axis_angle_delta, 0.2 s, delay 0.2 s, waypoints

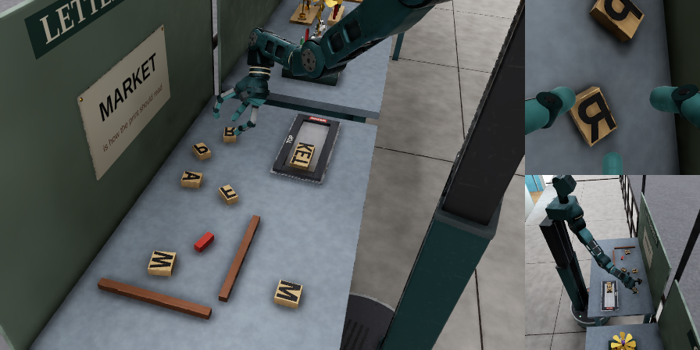R 546 -122 914, 43 34 -84, 86 -43 26, 69, tips 0 -42 153, 37 21 152, -37 21 152. Base. Camera -52 845 1674, 34 -68 -65, -88 -48 4

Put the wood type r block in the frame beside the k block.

position: 1.1 0.5 -0.2; rotation: 0.14 -0.32 -0.94 8.7; gripper: 6.9; thumb: 0.0 0.0 0.0; index: 0.0 0.0 0.0; middle: 0.0 0.0 0.0
base: 0.0 0.0 0.0
